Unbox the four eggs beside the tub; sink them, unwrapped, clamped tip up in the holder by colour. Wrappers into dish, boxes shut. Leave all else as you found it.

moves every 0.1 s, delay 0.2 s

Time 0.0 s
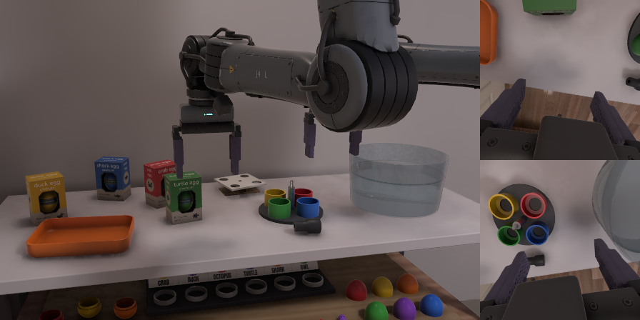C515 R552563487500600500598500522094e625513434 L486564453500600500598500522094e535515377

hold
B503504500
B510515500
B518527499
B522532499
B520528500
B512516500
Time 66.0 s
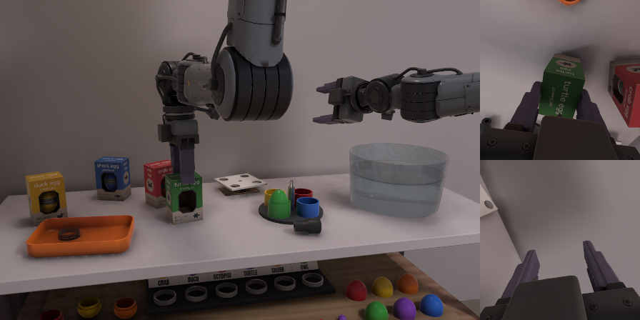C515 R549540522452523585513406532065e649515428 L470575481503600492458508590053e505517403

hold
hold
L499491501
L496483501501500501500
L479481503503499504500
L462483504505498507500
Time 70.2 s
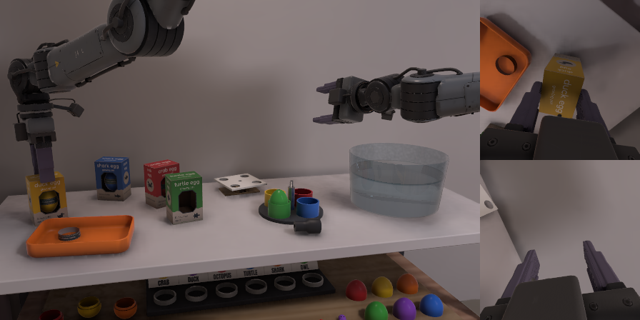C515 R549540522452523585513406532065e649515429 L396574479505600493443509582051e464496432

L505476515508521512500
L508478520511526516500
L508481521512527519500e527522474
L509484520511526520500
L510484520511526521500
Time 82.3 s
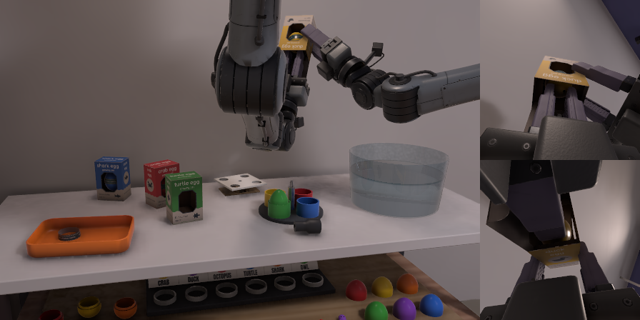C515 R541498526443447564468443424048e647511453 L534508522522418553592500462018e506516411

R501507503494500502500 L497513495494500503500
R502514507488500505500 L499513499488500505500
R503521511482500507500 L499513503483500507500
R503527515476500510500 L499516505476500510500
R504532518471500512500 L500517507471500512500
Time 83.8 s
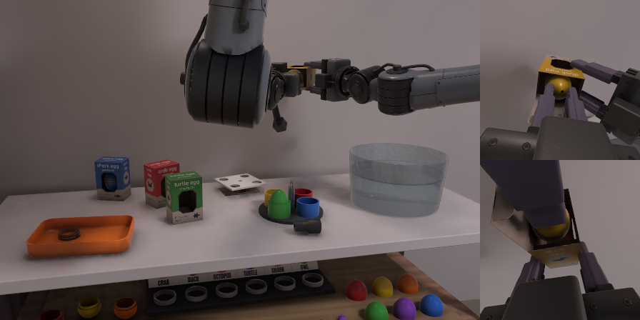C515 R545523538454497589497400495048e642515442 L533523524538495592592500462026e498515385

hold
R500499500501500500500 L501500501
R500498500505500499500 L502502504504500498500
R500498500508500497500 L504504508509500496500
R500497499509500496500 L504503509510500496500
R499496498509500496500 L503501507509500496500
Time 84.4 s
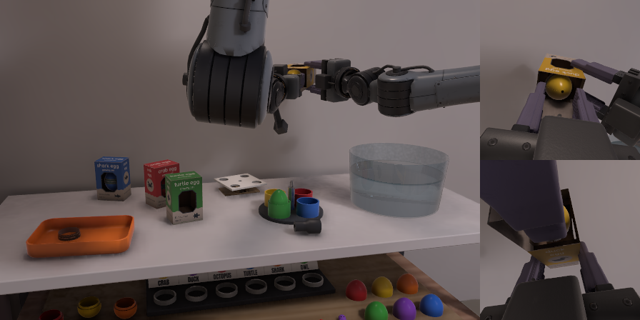C515 R545522538454494588496400491048e642515442 L533524525538490592592500462041e499516386

R499495498508500497500 L501498504507499497500
R499494497506500498500 L501496502506499498497
R500495498504500498500 L501497500504500498500
hold
L500500500500500500497
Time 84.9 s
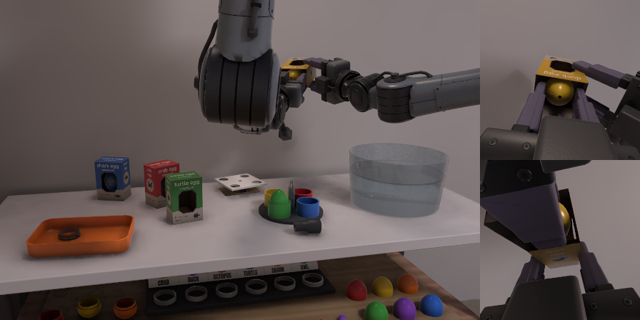C515 R544520537453484587490403477048e642514443 L535523528537475590593500462041e502517392

hold
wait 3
L497501495496500502500
L495502488492500503500
L493503484488500505500
L493503483486500506500
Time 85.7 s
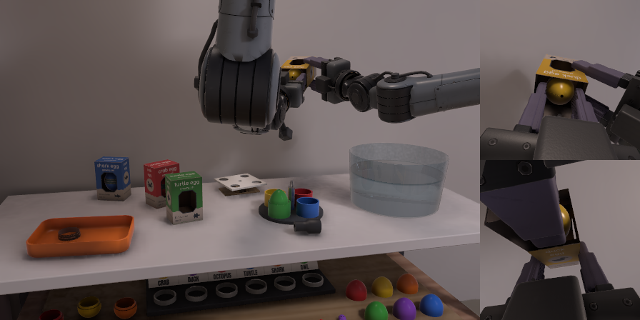C515 R544520537453484587490403476048e642514443 L534523527537476590593500462038e501517391

L492500482485500506500
R501501500 L493498482484500506500
R509504499 L494496486485500506500
R520508497 L496495491488500505500
R533512494 L499498498491501504500
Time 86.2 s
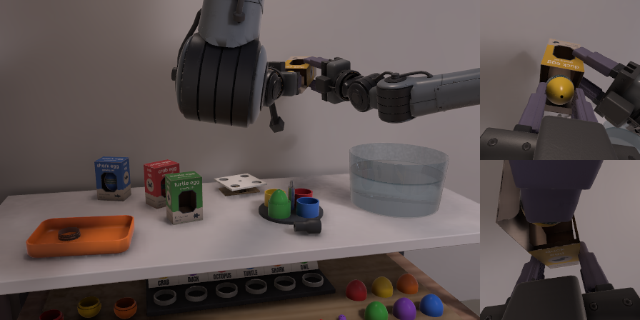C515 R544520537453484587490403476048e642514443 L531524519538501593593500462038e496514378

R541516490498500501500 L501501504494500503500
R536522481491499506500 L502501506495500502500
R524528472483498511500 L503501506495500502500
R509531466477498515500e516497475 L502501506495500502500
R500529465475498516500 L502502506496500502500
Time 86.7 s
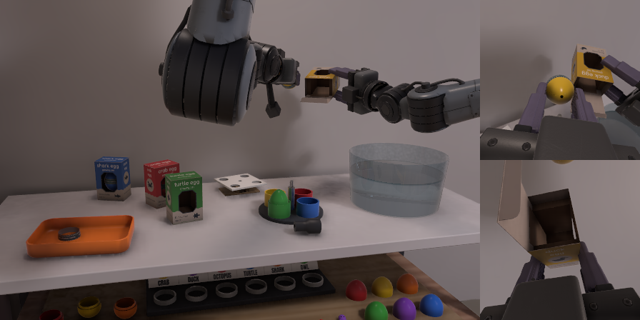C515 R560526534453486587491403479048e656512437 L530523517537522590593500462038e493513379

R494528464474498515500 L502501507496500502500
R492527463473498515500 L502502506495500502500
R492527462473499515500 L502501505495500502500
R492527461473499514500 L502501505496500502500
R493527459473499514500
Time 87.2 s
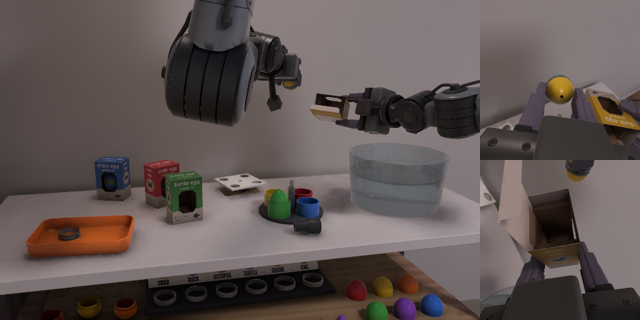C515 R562543513449515585521407529048e662511424 L531524520536532588593500462038e493515385

R495527459473500514500
R498529458473502513500
R501530459472503512500
R505532460472504511500
R509533461472506510500
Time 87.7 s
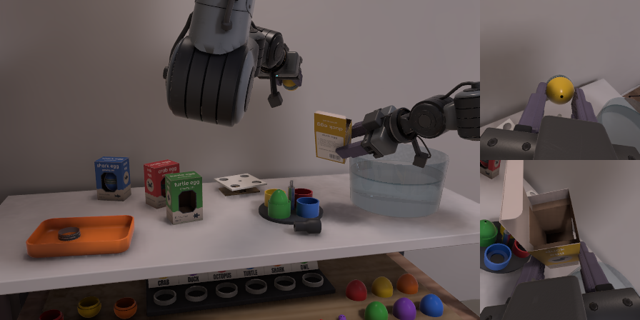C515 R559559490442541570543442569048e666508413 L531524522535536586593500462038e493515387

R511535462473507509500
R512534466476507508500
R509529477483505506500
R506523487490503503500
R502519495496502501500
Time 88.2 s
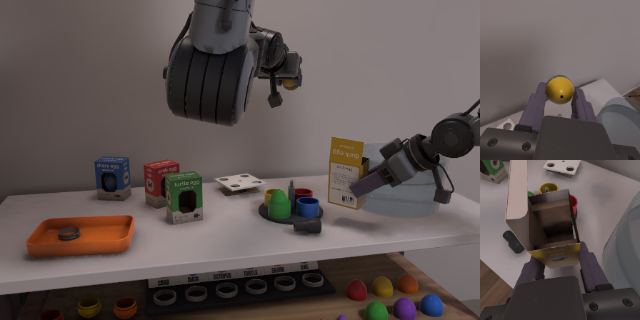C515 R564577469439561551558491581048e670504405 L531524522535536586593500462038e493515387

R500516498498501500516
R500509499
hold
R500500500 L500500500
hold
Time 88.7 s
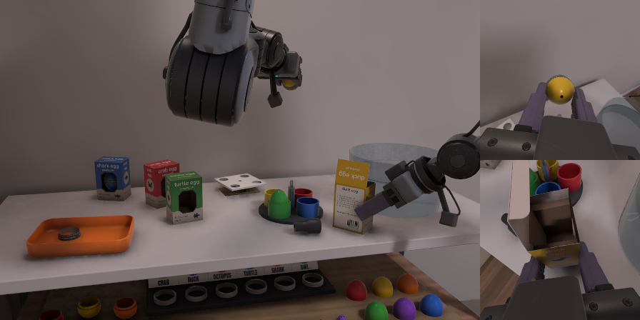C515 R565587465439565546561500579048e668505405 L531524522535536586593500462038e493515387

hold
hold
hold
R506494496
R513486491
R521478485501499500500
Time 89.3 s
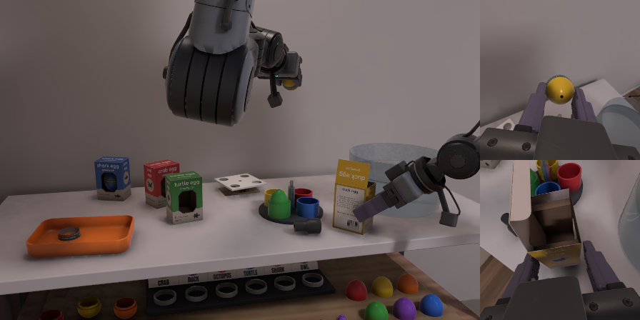C515 R565587465440565546561500579064e668505405 L531524522535536586593500462038e493515387

R525471484503498500495
R524461499509493501500
R520454517517488502500e539474522
R514453534523485502500
R506457542525485502495
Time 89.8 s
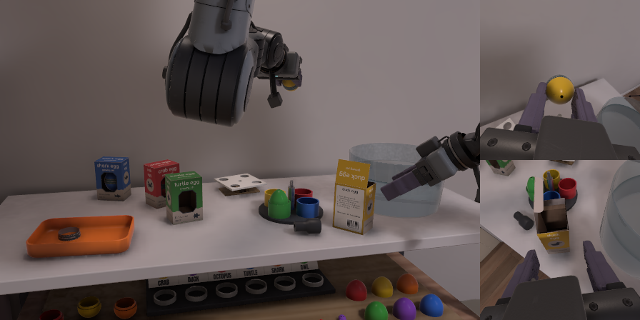C515 R576573460437562547557495582064e682495403 L531525521535536586592500462038e493515387

R496462548525486502495
R488466550524488503500
R479469550524489504500
R471472547523489504500
R466475545521490504500
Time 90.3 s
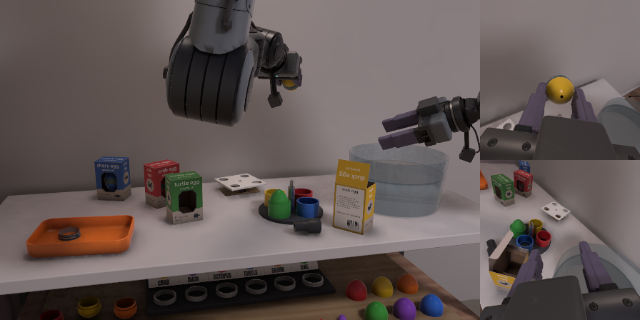C515 R576549486421534551534456583054e692489420 L531524522535536586593500462038e493515387

R465477544520490505500
R464478543519490504500
R463478542518491503500
R462479539516492503500
R463482535513493503500
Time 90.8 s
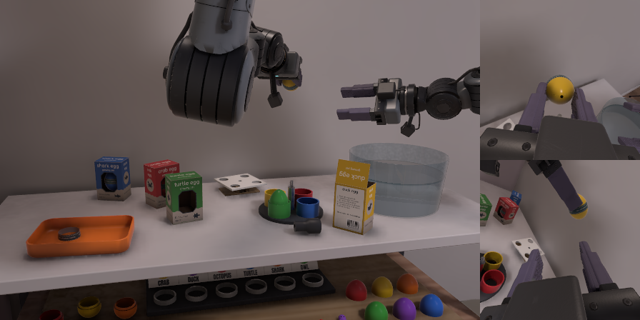C515 R557535510410508542524428565054e680500438 L531524522535536586593500462038e493515387

R471487526509495502500
R481492516506497501500
R492497507
hold
R500501500
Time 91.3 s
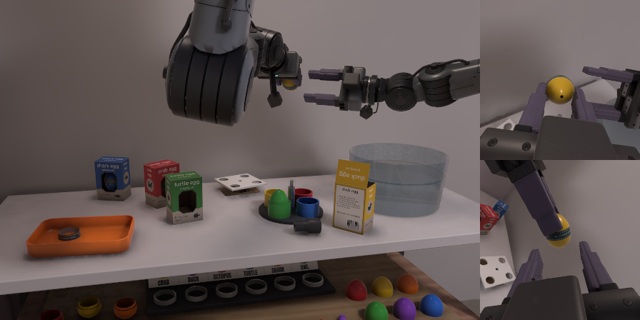C515 R541528525406496534522418552054e664504455 L531524522535536586593500462038e493515387

hold
R499500500
R494501502
R487501504
R482500506
R482499506
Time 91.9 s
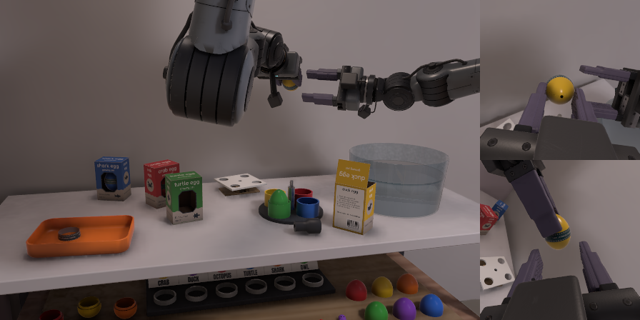C515 R540528525406497534522418553054e662505456 L531525522535536586593500462038e493515387

R484500506
R487500505500500499500
R492499503
hold
hold
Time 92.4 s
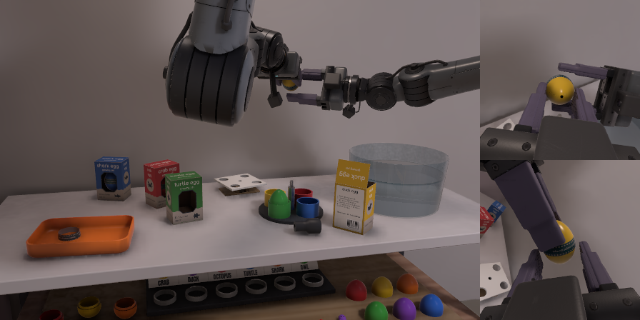C515 R531528528406497534521418553054e654506459 L531524522535536586593500462038e493515387

R500500500500500500460
R500500500500500500460
R500500500500500500460
hold
R500500500500500500460
R500500500500500500490
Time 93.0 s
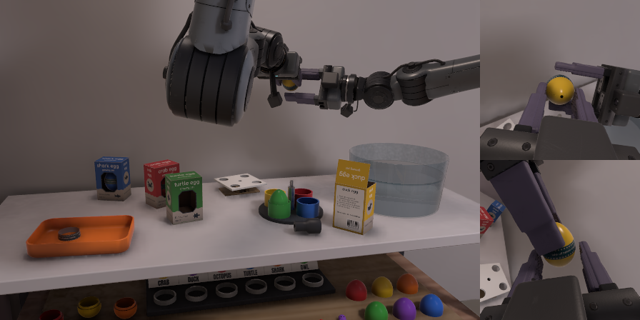C515 R531528528406497534521418553054e654506459 L531524522535536586593500462038e493515387

R500500500500500500490
R500500500500500500490
hold
hold
hold
hold
hold
L500500500500500500511
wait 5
L500500501498500501500
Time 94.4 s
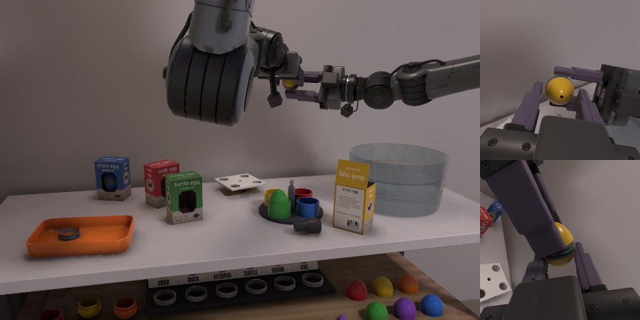C515 R531528528406497534521418553039e654506459 L531525522535536586593500462049e493515387

L501501502493499503500
L502502504489499505500
L502502505487498506500
R500500500 L501502505487498506500
L501502503488499506500
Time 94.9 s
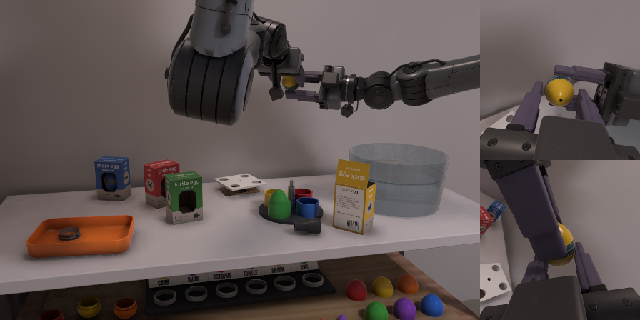C515 R531528528406497534521418553039e654506459 L532525522533545583593501463049e492515391

L501501502491499504500
hold
hold
hold
L500500500500500500460
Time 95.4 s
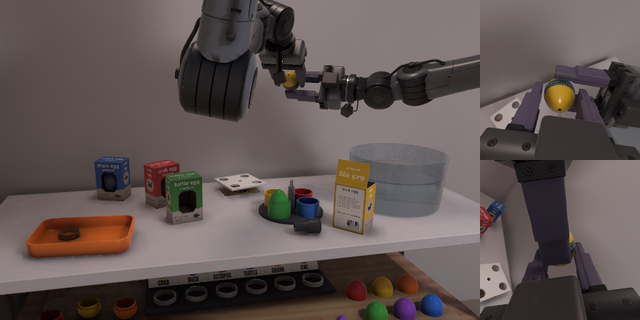C515 R531528528406497534521418553039e654506459 L532526524526562574594502465049e494516401

L500500500500500500460
L500500500500500500460
hold
hold
L500500500500500500490
L500500500500500500490
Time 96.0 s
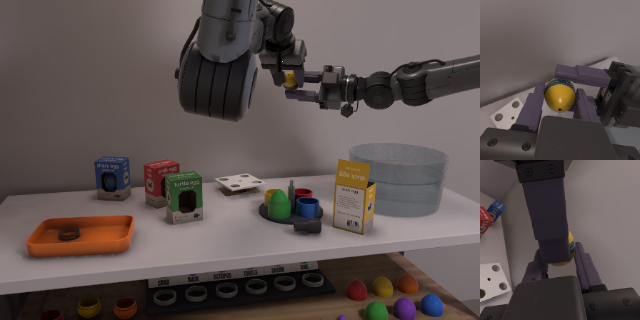C515 R531528528406497534521418553039e654506459 L532526524526562574594502465043e494516401

L500500500500500500490
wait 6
L498495494
L496491489
L495487484
L493487484
L488491483501500500500
L481499483502499500500e496498478
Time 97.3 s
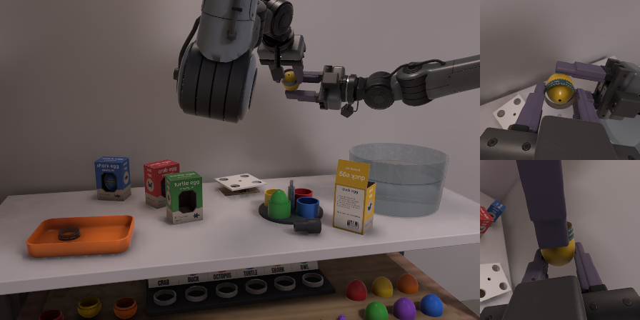C515 R531528528406497534521418553039e654506459 L531522520526562574594502465042e494516399

L468515485503496501500e492495466
L457530489503493503500e490492460
L450537487500489507500
L448537483496485511500
L448535478489483512500
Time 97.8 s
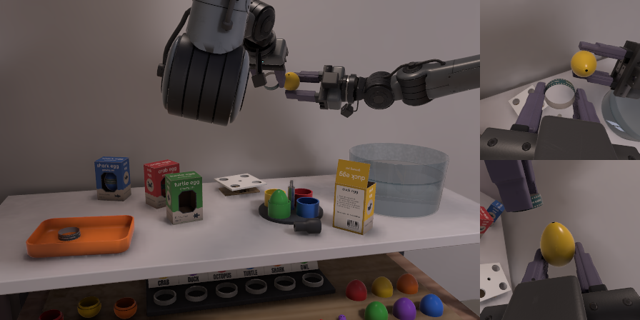C515 R531528528406498534521418553039e654506459 L517527512521559578595505470042e491514384

L448534473482481510500
L450532471478481507500
L453530469475482505500
L454527468474484503500
L454526467473486501500
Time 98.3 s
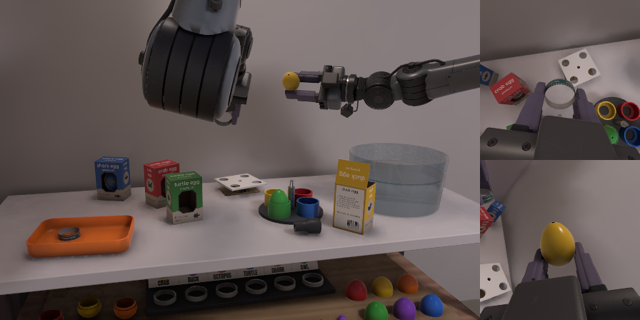C515 R531528528406497534521418553039e654506459 L489546499487577562598519497042e488511375

L455527464473488498500
L455527464475491496500
L456528465480494494500
L456528466484496492500
L458530467489498490500
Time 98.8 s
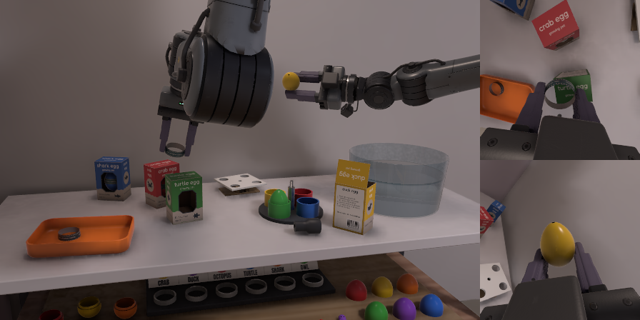C515 R531528528406497534521418553039e654506459 L466559482477595520597521510042e499515385

L460531470493499490500
L463534473497500491500
L466534477501500493500
L476527483502499495500
L485519490502499497500
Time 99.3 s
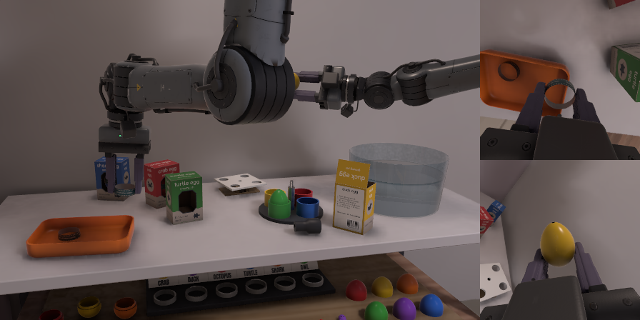C515 R531528528406497534521418553039e654506459 L441578463495600497599505512042e504517398

L493510496
hold
L500500500
hold
L500501500
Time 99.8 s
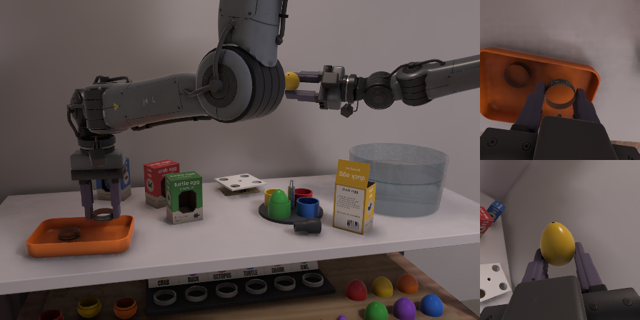C515 R531528528406497534521418553039e654506459 L433587457500600500599500513042e502517401

L500509500
L500517500
L500520500
L500518501500500500510
L500510500500500500507
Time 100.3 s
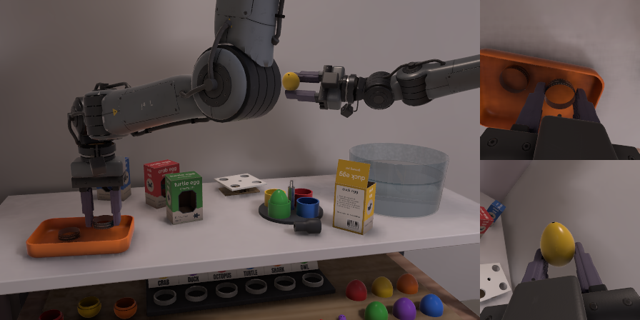C515 R531528528406497534521418553039e654506459 L433592458500600500599500513042e500517401

hold
hold
hold
hold
hold
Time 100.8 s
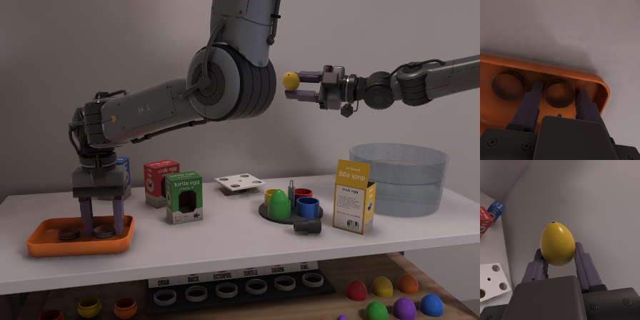C515 R531528528406497534521418553039e654506459 L433595458500600500599500513049e498516401

hold
L500491501
L502480502500500501503
L509468506499500502500
L519460512497501503500
L528460519497501505500
